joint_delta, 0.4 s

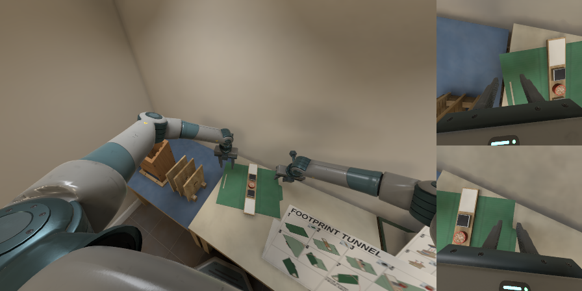R joints 73 28 -110 85 -124 48 68, 690 -143 61, 33 11 -94, 13 -99 -7, 39. L joints 71 29 -103 78 -104 60 62, 664 176 60, 7 -6 -100, 12 -99 7, 60. Torso joints 886. Base. Camera 133 29 812, 65 25 -72, 36 -93 0

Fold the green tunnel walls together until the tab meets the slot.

R500501500500500499500500 L499504503489511502486500 B500500500
